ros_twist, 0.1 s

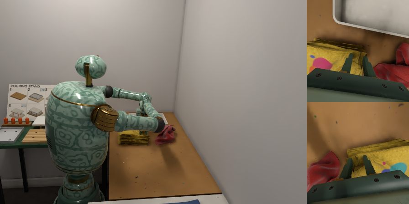R 475 20 89, -3 1 -100, -89 46 3, 32. L 549 142 88, -5 0 -100, 87 -48 -4, 29. Base. Camera -396 -1235 878, 56 75 -34, 81 -58 7

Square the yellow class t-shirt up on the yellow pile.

right_twist: {linear: {x: 0.008, y: -0.001, z: -0.008}, angular: {x: 0.02, y: 0.08, z: 0.00}}
right_gripper: {position: 0.028}
left_twist: {linear: {x: -0.004, y: 0.002, z: -0.009}, angular: {x: 0.00, y: 0.00, z: 0.00}}
left_gripper: {position: 0.026}
cmd_vel: {linear: {x: 0.000, y: 0.000}, angular: {z: 0.00}}
